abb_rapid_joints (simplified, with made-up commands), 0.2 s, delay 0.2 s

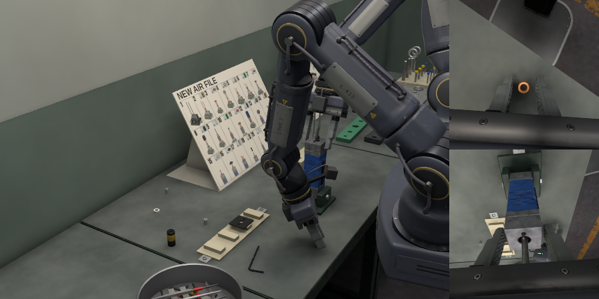R joints 4 18 10 127 -3 31 108, 362 -120 177, 7 37 -93, -98 18 0, 53. L joints -19 56 -10 115 4 35 31, 298 75 23, -40 -14 -91, -33 94 0, 30. Torso joints 542. Base. Camera 77 1126 721, 36 -84 -41, -92 -39 -2
T_ROB_R: MoveAbsJ [3.9,18.2,9.8,126.6,-3.0,31.2,107.6], v10, fine, tool0;
T_ROB_R: g_MoveTo 52.8;
T_ROB_L: MoveAbsJ [-18.8,55.9,-9.8,114.8,4.1,35.3,31.0], v10, fine, tool0;
T_ROB_L: g_MoveTo 30.0;
Set_torso [541.8];
Set_base [0.0,0.0,0.0];

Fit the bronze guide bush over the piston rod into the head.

T_ROB_R: MoveAbsJ [3.9,18.1,9.8,126.7,-3.0,31.2,107.7], v10, fine, tool0;
T_ROB_L: MoveAbsJ [-18.8,55.8,-9.8,114.9,4.1,35.3,31.0], v10, fine, tool0;
T_ROB_L: g_MoveTo 9.8;
